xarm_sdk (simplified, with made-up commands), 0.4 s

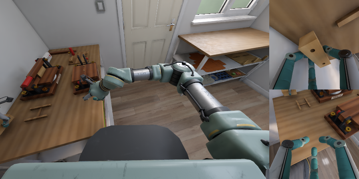R 401 244 136, 12 71 -69, 79 -49 -37, 32, tips 0 -24 147, 21 12 146, -20 12 147. L 272 740 55, -34 15 -93, 12 -97 -20, 26, tips 0 34 147, 8 -13 141, -6 -13 141. Base. Camera 102 4 551, 64 -1 -77, -1 -100 0
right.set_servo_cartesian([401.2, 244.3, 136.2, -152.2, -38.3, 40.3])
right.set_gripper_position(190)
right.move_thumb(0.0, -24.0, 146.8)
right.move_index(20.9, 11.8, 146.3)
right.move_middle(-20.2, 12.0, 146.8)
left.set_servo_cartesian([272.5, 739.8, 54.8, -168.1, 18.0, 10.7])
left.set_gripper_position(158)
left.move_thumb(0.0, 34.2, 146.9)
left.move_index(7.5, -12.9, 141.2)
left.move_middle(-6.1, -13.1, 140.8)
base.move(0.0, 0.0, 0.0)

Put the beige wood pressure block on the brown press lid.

right.set_servo_cartesian([401.3, 243.9, 136.3, -152.2, -38.3, 40.3])
right.set_gripper_position(186)
right.move_thumb(0.0, -24.7, 146.6)
right.move_index(21.4, 12.1, 146.4)
right.move_middle(-20.6, 12.1, 146.9)
left.set_servo_cartesian([281.9, 643.6, 84.9, -172.2, 18.3, 9.0])
left.set_gripper_position(68)
left.move_thumb(0.0, -6.8, 124.9)
left.move_index(8.2, 14.5, 132.8)
left.move_middle(-7.9, 13.2, 133.5)
base.move(0.1, -0.2, 0.0)
